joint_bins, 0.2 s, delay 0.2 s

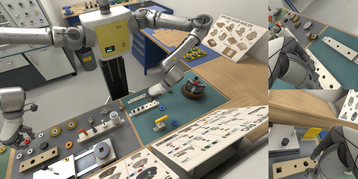R joints 48 112 -68 106 -112 49 -108, 474 -615 169, 0 1 -100, 71 -70 0, 10, tips 16 33 135, 17 71 136, 7 47 81, -11 43 71. L joints 79 53 -89 116 108 -41 -43, 512 62 76, 0 0 -100, 30 95 0, 0, tips 18 -42 123, 19 -62 124, 7 -48 73, -10 -45 65. Torso joints 770. Camera 897 -240 732, -60 27 -75, 47 88 -6

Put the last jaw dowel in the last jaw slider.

118 128 138 127 129 127 128 26 128 128 128 128 128 128 128 128 128 128 128 128 127 138 135 115 148 100 85 1 128 128 128 129 129 127 128 128 128 128 128 127 128
